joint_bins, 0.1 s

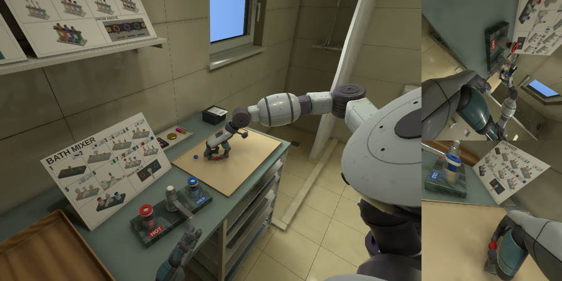R joints 136 59 -111 99 101 -41 -13, 790 -263 811, 0 0 -100, 68 74 0, 9, tips 24 36 133, 26 76 135, 8 54 86. L joints 26 28 21 137 108 -71 114, 503 179 972, 7 -85 52, -45 44 78, 119, tips 21 14 152, 30 -130 154, 6 -130 154. Torso joints 287. Base. Camera 236 388 1504, 56 -61 -56, -75 -67 -1

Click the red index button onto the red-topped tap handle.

133 128 126 129 130 126 129 11 128 128 128 128 128 128 128 128 128 128 128 128 128 128 128 128 255 128 128 128 128 128 128 128 128 128 128 128 128 128
